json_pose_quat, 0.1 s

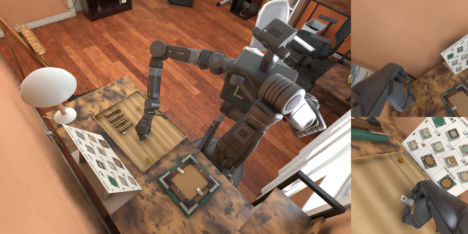R 385 -417 2, 0 1 -100, 100 9 0, 14, tips 18 26 106, 17 68 108, 6 44 74, -10 40 66, -22 39 60. L 581 34 621, 0 0 -100, -97 25 0, 6, tips 17 -32 106, 18 -62 108, 6 -43 74, -10 -41 66, -22 -39 59. Base. Camera 893 35 1145, -53 -27 -81, -56 82 8
{"right": {"position": [0.385, -0.417, 0.002], "rotation": [0.002, -0.674, -0.739, -0.002], "gripper": 0.014, "thumb": [0.018, 0.026, 0.106], "index": [0.017, 0.068, 0.108], "middle": [0.006, 0.044, 0.074], "ring": [-0.010, 0.040, 0.066], "little": [-0.022, 0.039, 0.060]}, "left": {"position": [0.581, 0.034, 0.621], "rotation": [0.001, -0.613, 0.790, 0.001], "gripper": 0.006, "thumb": [0.017, -0.032, 0.106], "index": [0.018, -0.062, 0.108], "middle": [0.006, -0.043, 0.074], "ring": [-0.010, -0.041, 0.066], "little": [-0.022, -0.039, 0.059]}, "base": [0.000, 0.000, 0.000]}

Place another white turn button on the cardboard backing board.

{"right": {"rotation": [0.001, -0.674, -0.739, -0.002], "gripper": 0.013, "thumb": [0.018, 0.028, 0.106], "index": [0.017, 0.066, 0.108], "little": [-0.021, 0.039, 0.059]}, "left": {"thumb": [0.017, -0.032, 0.107], "index": [0.017, -0.062, 0.108], "little": [-0.021, -0.039, 0.059]}}
